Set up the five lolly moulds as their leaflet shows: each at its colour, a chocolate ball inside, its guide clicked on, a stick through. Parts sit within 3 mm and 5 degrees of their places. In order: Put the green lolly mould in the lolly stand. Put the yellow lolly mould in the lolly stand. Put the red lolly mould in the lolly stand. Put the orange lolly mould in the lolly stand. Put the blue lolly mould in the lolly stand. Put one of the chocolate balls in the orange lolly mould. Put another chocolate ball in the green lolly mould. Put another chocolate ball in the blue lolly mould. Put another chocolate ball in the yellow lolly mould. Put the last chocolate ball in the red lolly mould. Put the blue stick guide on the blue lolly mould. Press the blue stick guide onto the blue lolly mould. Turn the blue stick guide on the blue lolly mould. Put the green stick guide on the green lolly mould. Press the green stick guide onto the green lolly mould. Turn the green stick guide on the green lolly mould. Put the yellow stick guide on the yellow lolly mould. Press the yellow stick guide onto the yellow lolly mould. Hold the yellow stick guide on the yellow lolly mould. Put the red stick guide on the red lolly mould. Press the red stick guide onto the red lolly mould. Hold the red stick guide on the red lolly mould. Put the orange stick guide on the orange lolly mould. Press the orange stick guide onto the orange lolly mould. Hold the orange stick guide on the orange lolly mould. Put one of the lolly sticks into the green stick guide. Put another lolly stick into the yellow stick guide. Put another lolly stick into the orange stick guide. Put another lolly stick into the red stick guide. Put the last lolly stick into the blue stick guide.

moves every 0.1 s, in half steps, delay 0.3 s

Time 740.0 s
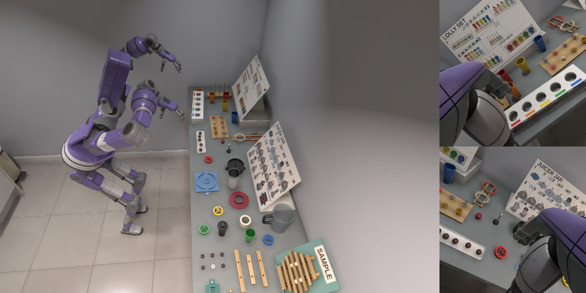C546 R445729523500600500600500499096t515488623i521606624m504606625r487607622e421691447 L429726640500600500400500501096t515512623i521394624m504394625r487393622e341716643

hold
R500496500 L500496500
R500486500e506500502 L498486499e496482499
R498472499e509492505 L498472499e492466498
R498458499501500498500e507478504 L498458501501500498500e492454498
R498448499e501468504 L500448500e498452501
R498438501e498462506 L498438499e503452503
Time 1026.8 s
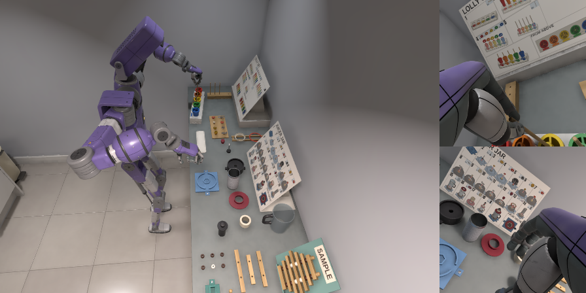C546 R478719436500600500599500510056t515511624i524582625m506582626r490540566e387684401 L474745634505600502410505457000t515463624i516445626m506456572r490460564e380686651

L500534500
L500552500
L500560500
L500562498
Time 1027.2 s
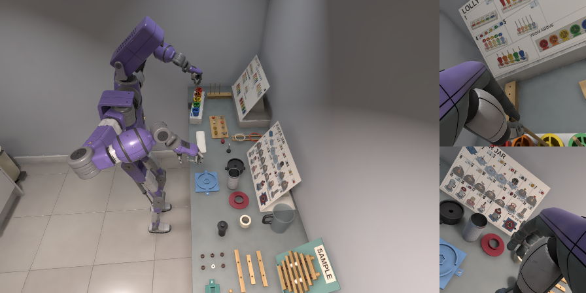C546 R478719436500600500599500510056t515511624i524582625m506582626r490540566e387684401 L474746634505600502410505457000t515463624i516445626m506456572r490460564e380686651

L500556500
L500542500
L500526500
hold
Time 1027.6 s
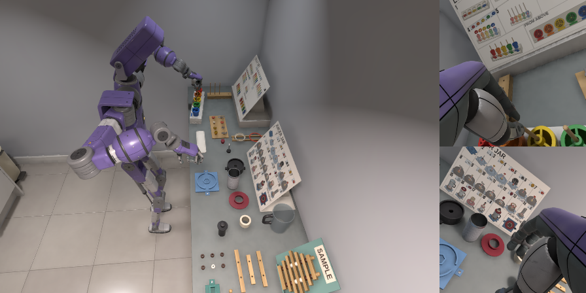C546 R478719436500600500599500510056t515511624i524582625m506582626r490540566e387684401 L474757634504600502410505457000t515463624i516445626m506456572r490460564e383688651

L500504500
hold
hold
Lt500499500m500500499
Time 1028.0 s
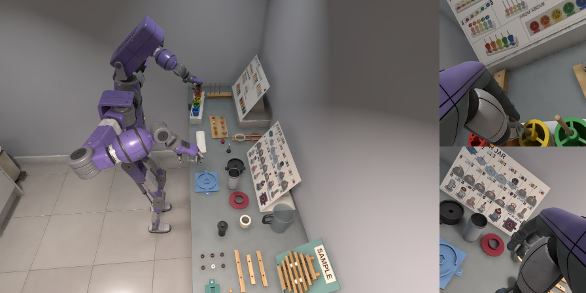C546 R478719436500600500599500510056t515511624i524582625m506582626r490540566e387684401 L474763634505600502410505457000t515463624i516445626m506456572r490460564e385689652

Lt501500500i500501500m500500499
Lt500501500i500499500m500500501
L500498500t500501500i500498500m500500501
Lt500502500i500498500
Lt500503500i500497500
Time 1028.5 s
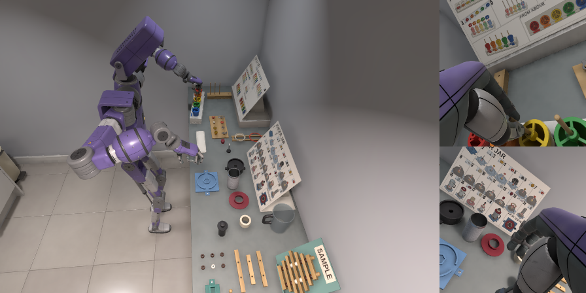C546 R478719436500600500599500510056t515511624i524582625m506582626r490540566e387684401 L474764634505600502410505457000t515464624i516445626m506456571r490460564e385689652

Lt500505500i499494500m500500501r500500501
Lt500503500
Lm500500501r500500502
Lm500500501r500500501
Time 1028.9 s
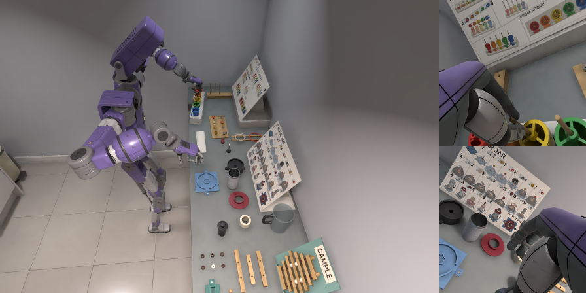C546 R478719436500600500599500510056t515511624i524582625m506582626r490540566e387684401 L474763634505600502410505457002t515467624i516442626m506456572r490460564e385689651

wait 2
L500496500
L500472500
L500444500
L500430500
L500430500
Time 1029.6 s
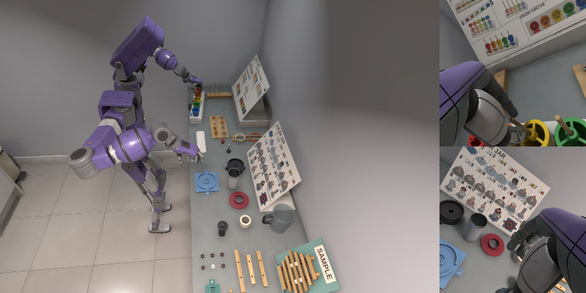C546 R478719436500600500599500510056t515511624i524582625m506582626r490540566e387684401 L474763634505600502410505457007t515469624i515438626m506456574r490460566e384689651

L498458500
L500482500
hold
hold
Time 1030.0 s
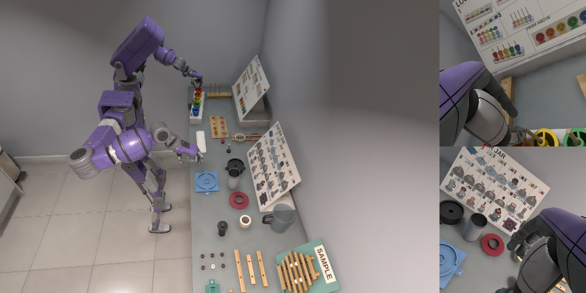C546 R478719436500600500599500510056t515511624i524582625m506582626r490540566e387684401 L474751634505600502410505457007t515469624i515438626m506456574r490460566e381686651

L514504516500496500500
L528508533502492500500
L546512554502488500500
L557514567500484498500
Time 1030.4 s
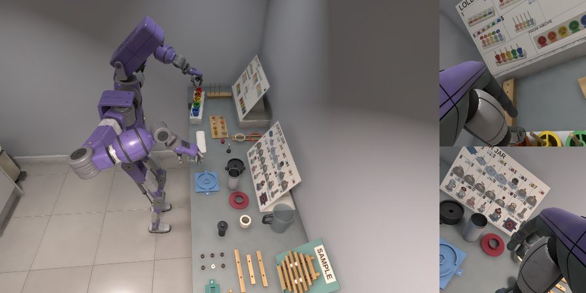C546 R478719436500600500599500510056t515511624i524582625m506582626r490540566e387684401 L474748634505600502410505457007t515469624i515438626m506456574r490460566e380686651

L566516576500482498500
L567516578502482498500
L571514581502482496500
L571514581502482496500
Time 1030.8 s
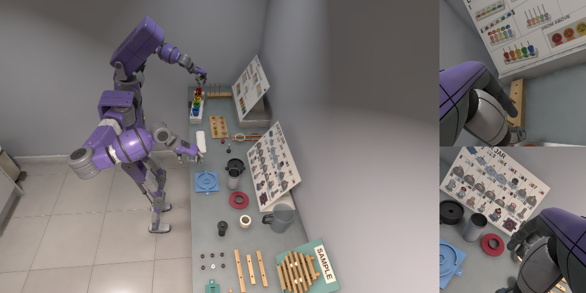C546 R478719436500600500599500510056t515511624i524582625m506582626r490540566e387684401 L482751643504600503414505450007t515469624i515438626m506456574r490460566e387689652

L571512581502482498500
L570512576502482498500e574518486
L559514565502486496500
L546520552502488496500
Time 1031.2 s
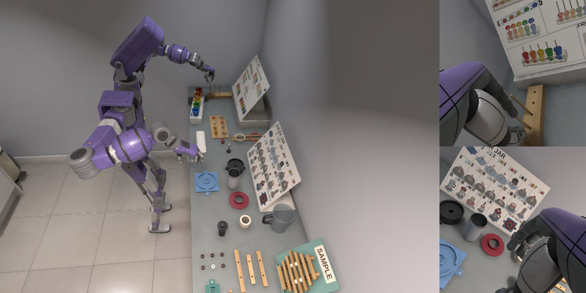C546 R478719436500600500599500510056t515511624i524582625m506582626r490540566e387684401 L496754659505600504420506440007t515469624i515438626m506456574r490460566e400694651

L530528536502490498500
L518530520502492498500
L507522509
L502508502502498500500
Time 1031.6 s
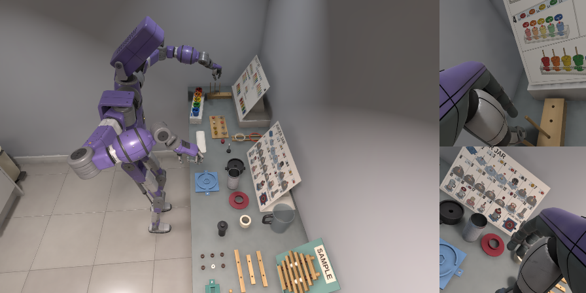C546 R478719436500600500599500510056t515511624i524582625m506582626r490540566e387684401 L508757672506600505427507432007t515469624i515438626m506456574r490460566e413698648

L500500500
hold
L502502500
L510504501
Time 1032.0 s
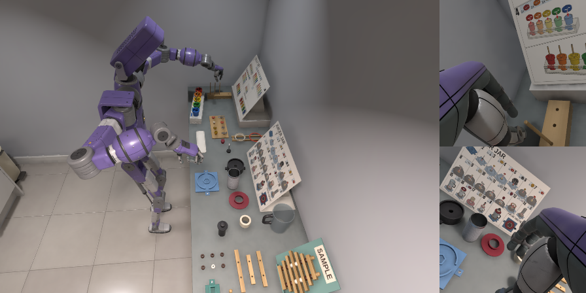C546 R478719436500600500599500510056t515511624i524582625m506582626r490540566e387684401 L511761675506600506430508429007t515469624i515438626m506456574r490460566e417700646

L518506502
L516510502
L506518501
L500530502
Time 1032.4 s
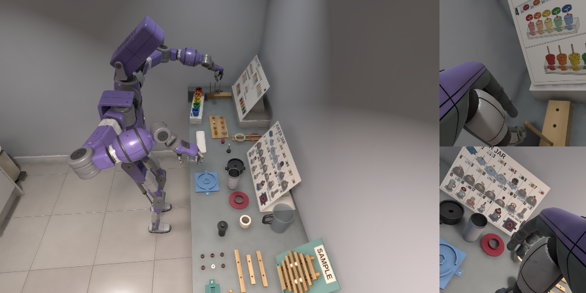C546 R478719436500600500599500510056t515511624i524582625m506582626r490540566e387684401 L512762675506600506430508429007t515469624i515438626m506456574r490460566e418701646

L500536502
L500532500
L500522498
hold
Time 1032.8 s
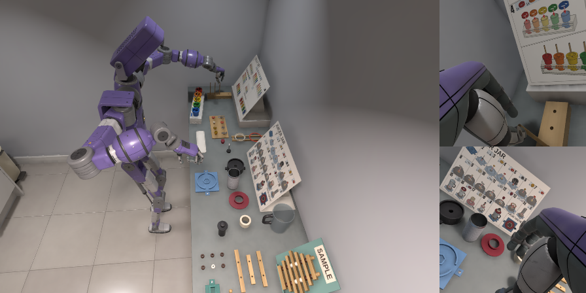C546 R478719436500600500599500510056t515511624i524582625m506582626r490540566e387684401 L514765675506600506430508429007t515469624i515438626m506456574r490460566e420703645

hold
hold
Lt500497500i500503500
Lt500495500i501505500
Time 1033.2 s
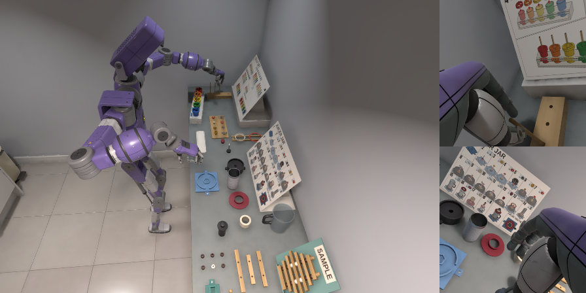C546 R478719436500600500599500510056t515511624i524582625m506582626r490540566e387684401 L513770675506600506430508429007t515469624i515438626m506456574r490460566e421704644

Lt500495500i501506500
Lt500495500i501506500
Lt499495500i500506500
Lt499495500i500506500
Lt500498499i500503498
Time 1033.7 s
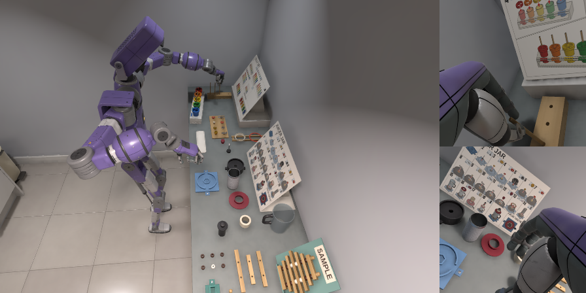C546 R478719436500600500599500510056t515511624i524582625m506582626r490540566e387684401 L513770675506600506430508429001t515465625i516442626m506456574r490460566e421704644

Lm500500498r500500499
Lt501495499i501503499r500500498
L500496500
L500492500
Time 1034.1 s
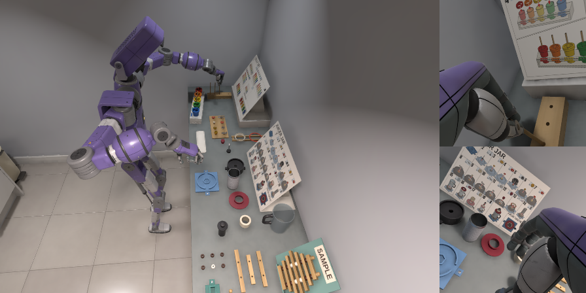C546 R478719436500600500599500510056t515511624i524582625m506582626r490540566e387684401 L513770675506600506430508429000t514461625i517448626m506456574r490460566e421704644

L500484500i499499500r500500501
L500482500m500500501
hold
Lt500496499m500500502r500500501
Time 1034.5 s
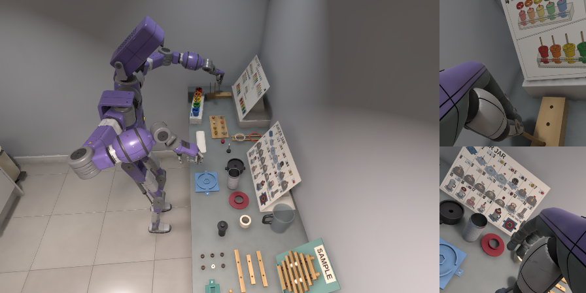C546 R478719436500600500599500510056t515511624i524582625m506582626r490540566e387684401 L513769676506600506430508429000t515461625i517450625m506456572r490460564e421704644

hold
hold
hold
Li500499500
Lt501497499i500498500
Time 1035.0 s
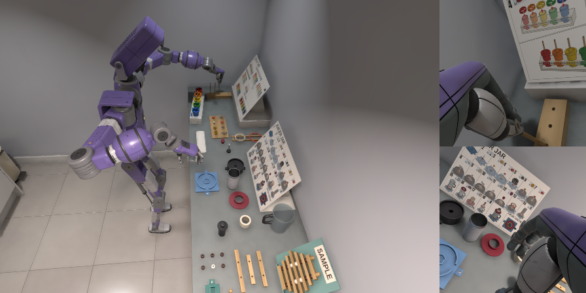C546 R478719436500600500599500510056t515511624i524582625m506582626r490540566e387684401 L513767676506600506430508429000t514461625i517450625m506456574r490460566e420703645

L500498500t500502499i499493501
Lt500507499i498488501
Lt500508499i498487500
hold
Lt501502500i500496499
Li500499500
hold
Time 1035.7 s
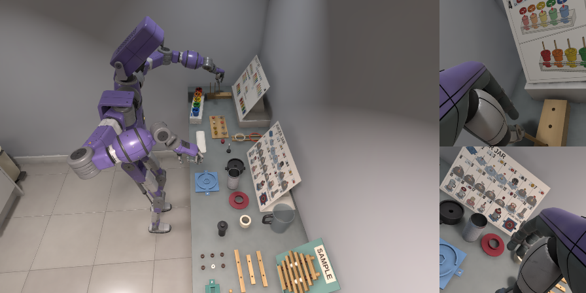C546 R478719436500600500599500510056t515511624i524582625m506582626r490540566e387684401 L513767676506600506430508429005t514468624i515439626m506456574r490460566e420703645

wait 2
L500494500
L500484500
L500476500
L500472500
L500478500
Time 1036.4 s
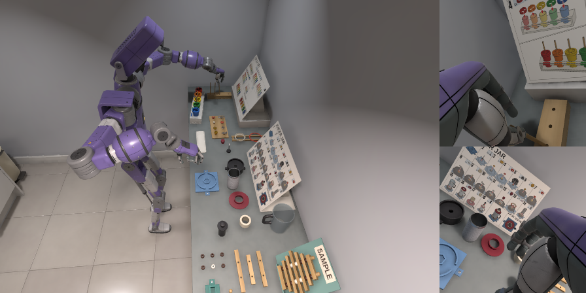C546 R478719436500600500599500510056t515511624i524582625m506582626r490540566e387684401 L513766676506600506430508429007t515469624i515437625m507456574r490460566e420703645

hold
hold
hold
L490500499
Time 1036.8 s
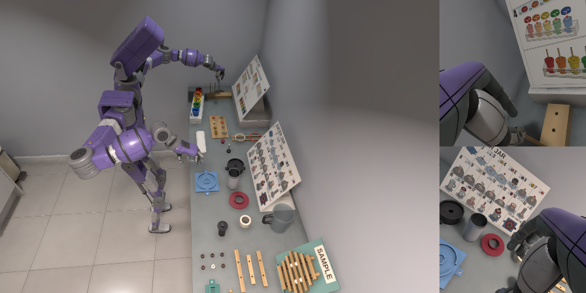C546 R478719436500600500599500510056t515511624i524582625m506582626r490540566e387684401 L513761675506600506430508429007t515469624i515437625m507456574r490460566e419702645

L482500496
L484500498
hold
L500502500
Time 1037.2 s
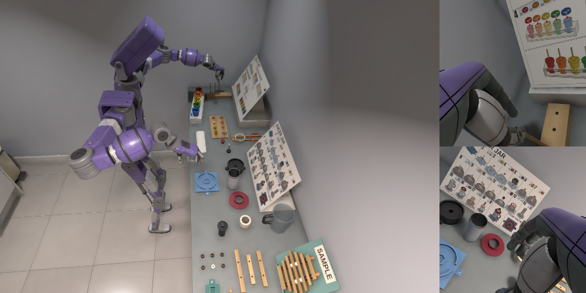C546 R478719436500600500599500510056t515511624i524582625m506582626r490540566e387684401 L512761675506600506430508429007t515469624i515437625m507456574r490460566e419701646

hold
hold
hold
L502502502502492502500
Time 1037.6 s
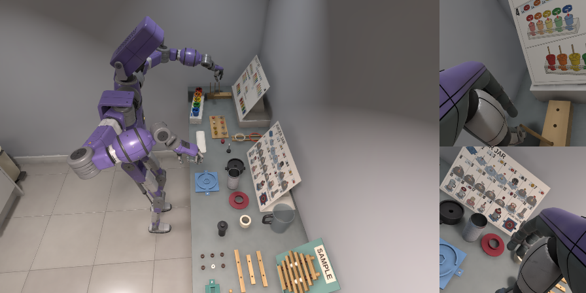C546 R478719436500600500599500510056t515511624i524582625m506582626r490540566e387684401 L511761675506600506430508429007t515469624i515437625m507456574r490460566e417701646

L506502505504484504500
L507504505506480505500
L505504507506480505500
L502510504
L502518502502494502500
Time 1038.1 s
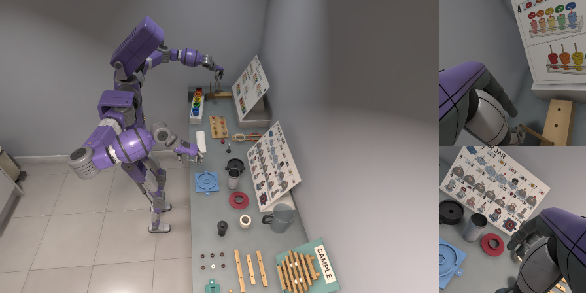C546 R478719436500600500599500510056t515511624i524582625m506582626r490540566e387684401 L511762676504600507433508426007t515469624i515437625m507456574r490460566e419701646

L500528502
L500536500500500500500e506506497
L500532500
L500522500
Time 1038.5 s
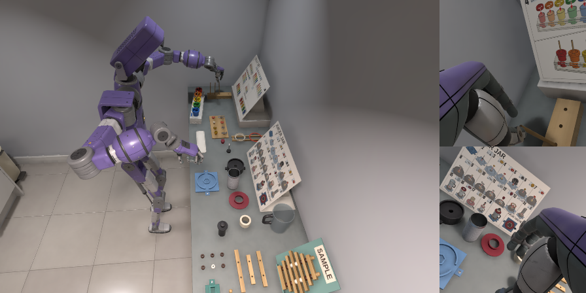C546 R478719436500600500599500510056t515511624i524582625m506582626r490540566e387684401 L512763677501599510440509420007t515469624i515437625m507456574r490460566e422703644

hold
hold
hold
Lt500498500i500503500
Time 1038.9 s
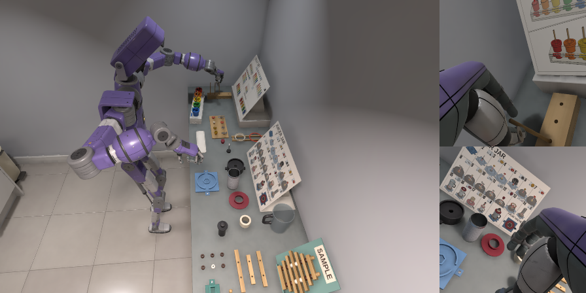C546 R478719436500600500599500510056t515511624i524582625m506582626r490540566e387684401 L512770677501599510440509420007t515469624i515437625m507456574r490460566e424704643

Lt500496500i501505500
Lt500496500
Lt500496500i501505500
Lt500496500i500505500
Li500505500
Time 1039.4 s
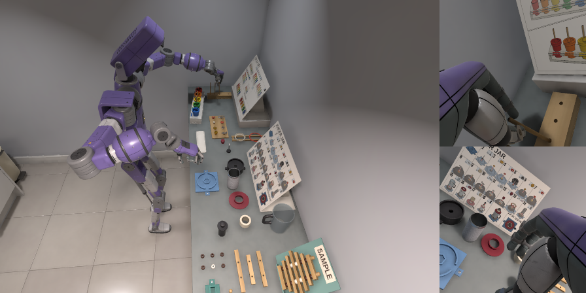C546 R478719436500600500599500510056t515511624i524582625m506582626r490540566e387684401 L512770677501599510440509420002t515466624i516441625m507456574r490460566e424705643

Lt499496500i500505500
Lt500499499i500503499m500500499
Lm500500498r500500499
L500498500
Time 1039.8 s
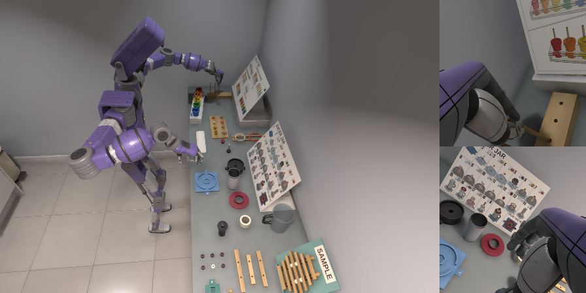C546 R478719436500600500599500510056t515511624i524582625m506582626r490540566e387684401 L512770677501599510440509420000t515463624i516445626m506456574r490460566e424705643

L500492500i500501499m500500498r500499498
L500484500t500498500
L500482500
L500486500
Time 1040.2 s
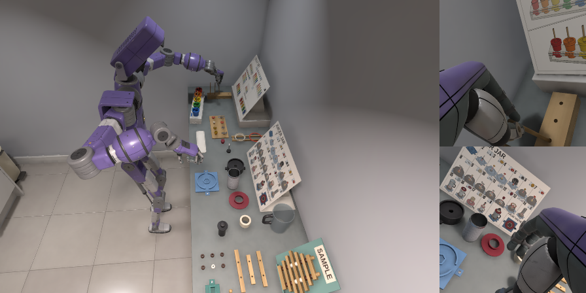C546 R478719436500600500599500510056t515511624i524582625m506582626r490540566e387684401 L512770677501599510440509420000t515464624i516446626m507456573r490460565e424705643

hold
hold
hold
L500508500
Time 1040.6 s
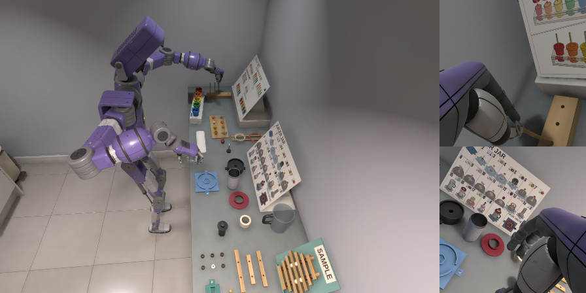C546 R478719436500600500599500510056t515511624i524582625m506582626r490540566e387684401 L512767677501599510441509420000t515462624i516447625m507456572r490459564e423703643

L500516498
L500518498
L500514500
hold
Li500500501m500500503r500501503
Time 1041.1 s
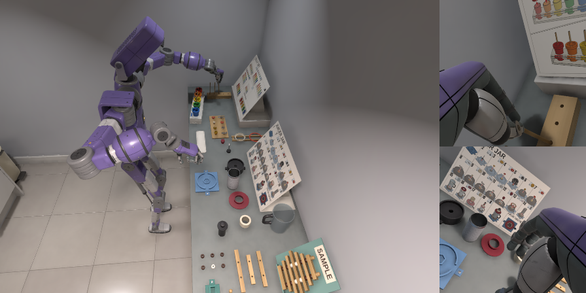C546 R478719436500600500599500510056t515511624i524582625m506582626r490540566e387684401 L512768677501599510440509420000t515462624i516447625m507456572r490459564e423704643

Lt500497501i500502501
hold
Lt500502500i500497500
Lt499510499i498486500
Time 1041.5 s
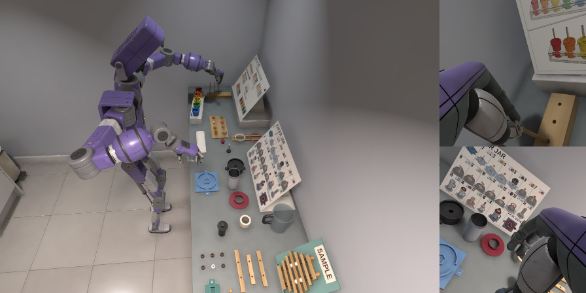C546 R478719436500600500599500510056t515511624i524582625m506582626r490540566e387684401 L512770677501599510440509420000t515462624i516447625m507456572r490459564e424705643

Lt500511499i498485500
Lt500506500i499493500
Li500500499
Lt500499500
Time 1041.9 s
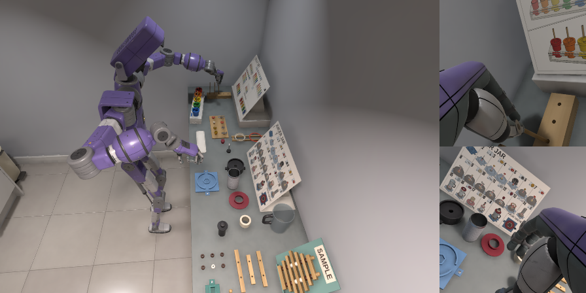C546 R478719436500600500599500510056t515511624i524582625m506582626r490540566e387684401 L512770677501599510440509420000t515464625i516443626m507456574r490460566e424705643

Li500501500
hold
L500496500
L500482500i500501500
L500466500
L500458500
L502460498
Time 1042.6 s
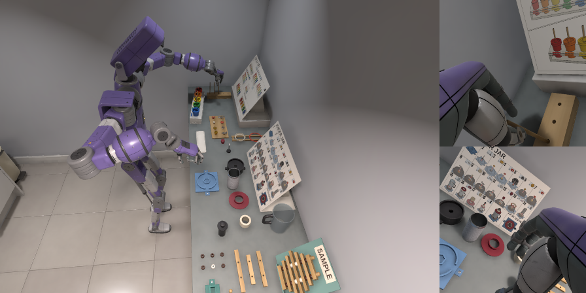C546 R478719436500600500599500510056t515511624i524582625m506582626r490540566e387684401 L512770677501599510440509420008t515469624i515437626m507456575r490460566e424705643

L500474500
hold
hold
hold
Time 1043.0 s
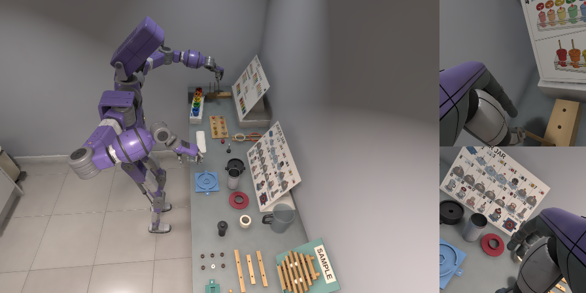C546 R478719436500600500599500510056t515511624i524582625m506582626r490540566e387684401 L512762677501599510441509420007t515469624i515437626m507456575r490460566e422702644

L498504504496488496500
L493508505495480491500
L493514505495482491500
L498520504
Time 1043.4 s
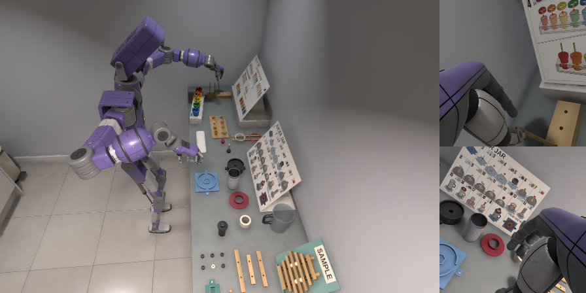C546 R478719436500600500599500510056t515511624i524582625m506582626r490540566e387684401 L512761677501599510441509420007t515469624i515437626m507456575r490460566e422702644

L500530500
L500536498
L500532500
L500520500
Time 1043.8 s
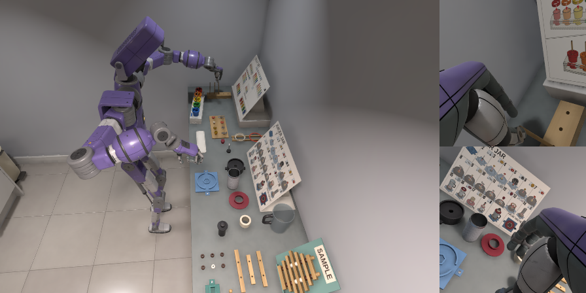C546 R478719436500600500599500510056t515511624i524582625m506582626r490540566e387684401 L511764678505600507450509414007t515469624i515437626m507456575r490460566e422703644

L500510500
hold
hold
hold
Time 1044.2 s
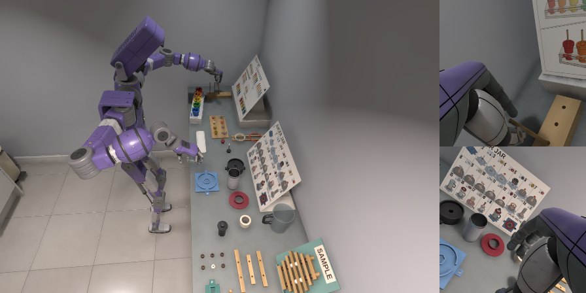C546 R478719436500600500599500510056t515511624i524582625m506582626r490540566e387684401 L511770677505600507449509414007t515469624i515437626m507456575r490460566e423705643

L498496500
L498492500
L498496500
L500504500
L500508500
L500504500
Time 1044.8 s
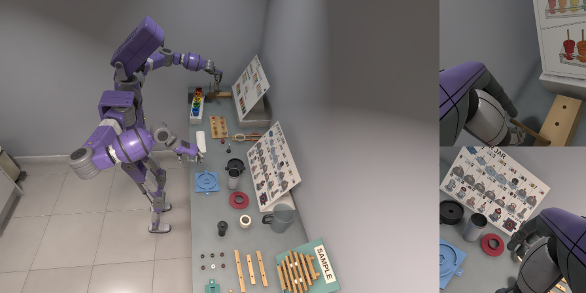C546 R478719436500600500599500510056t515511624i524582625m506582626r490540566e387684401 L511769677505600507449509414007t515469624i515437626m507456575r490460566e423705643

hold
hold
Lt500496500i501505500
hold
Lt500496500i501506500
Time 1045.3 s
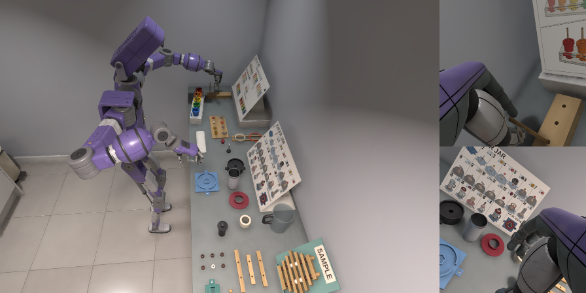C546 R478719436500600500599500510056t515511624i524582625m506582626r490540566e387684401 L511770677505600507449509414007t515469624i515437626m507456575r490460566e423705643

Lt500496500i500505500
Lt500496500i500505500
Lt500496500i501506499
Lt500499500i501503499r500500499
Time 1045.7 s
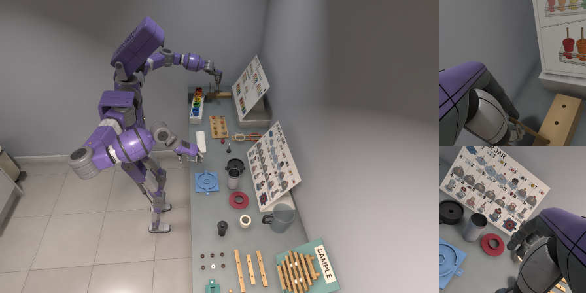C546 R478719436500600500599500510056t515511624i524582625m506582626r490540566e387684401 L511770677505600507449509414000t515465624i516443626m507456575r490460566e423705643

Lt500499499m500500498r500500498
L500498500i500502499
L500494500t500498499m500500498r500500498
L500488500
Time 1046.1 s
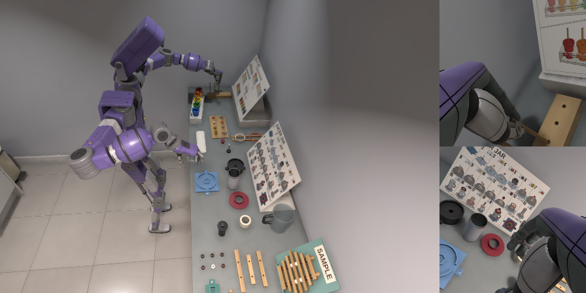C546 R478719436500600500599500510056t515511624i524582625m506582626r490540566e387684401 L511770677505600507449509414000t515464625i517446626m507456574r490460566e423705643

L500482500
L500484500
hold
hold
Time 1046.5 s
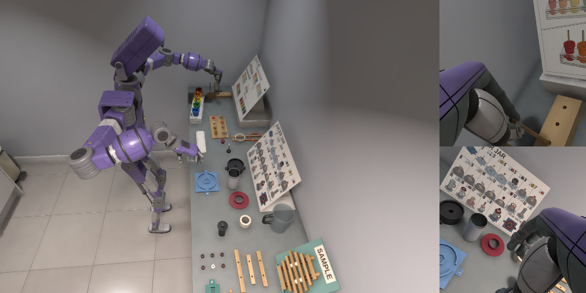C546 R478719436500600500599500510056t515511624i524582625m506582626r490540566e387684401 L511768677505600507449509414000t515464624i516446626m507456572r490460564e422705644

hold
L500474500e498484504
L500448498500502500500
L506430485500514502500
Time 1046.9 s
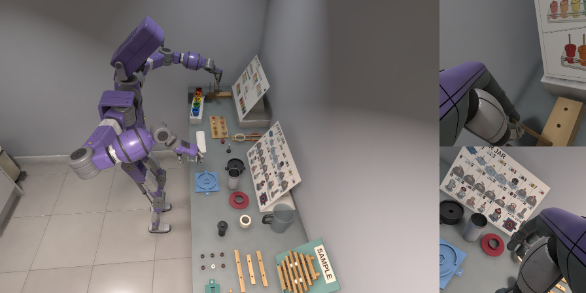C546 R478719436500600500599500510056t515511624i524582625m506582626r490540566e387684401 L511767677505600507449509414000t515464624i516446626m507456572r490460564e422704644

L506434468500526504500
L494440451502532502500
L471454440502534502500
L447462438500536504500
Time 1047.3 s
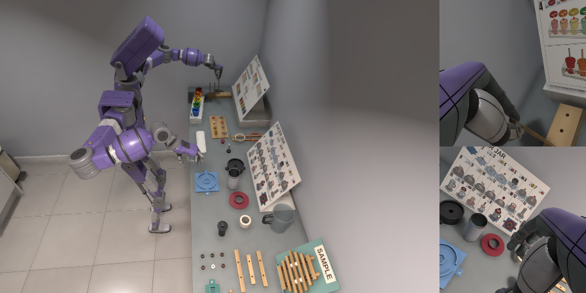C546 R478719436500600500599500510056t515511624i524582625m506582626r490540566e387684401 L511757675504600507444508418000t515464624i516446626m507456572r490460564e421701645

L428468445500536504500
L419470452500536504500
L414470456500536504500
L412466458498536504500
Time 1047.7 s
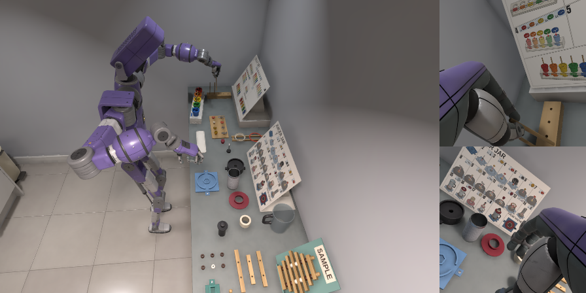C546 R478719436500600501599500510056t515511624i524582625m506582626r490540566e387684401 L504747664504600507426508434000t515464624i516446626m507456572r490460564e410696649

L414466460498536504500
L424470465498532504500
L437482471500526504500
L454498479500522502500e453488491
